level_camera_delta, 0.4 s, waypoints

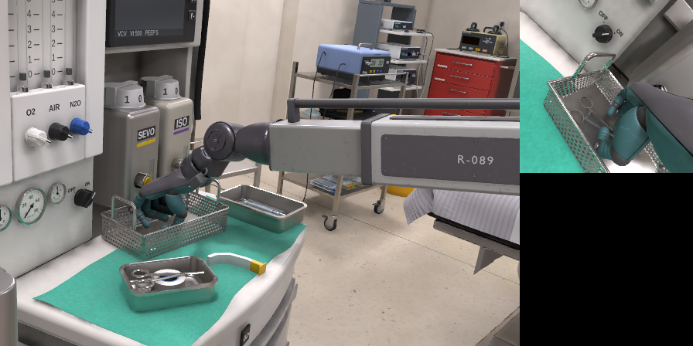R -148 448 976, -5 100 1, -96 -5 29, 6, tips 17 30 104, 18 66 105, 6 36 87, -9 31 79, -18 32 71. Camera 463, 3 30 95, 99 -11 0

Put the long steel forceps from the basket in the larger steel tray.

R499516501499498499501t500500500i500500500m500500500r500499500l500500501
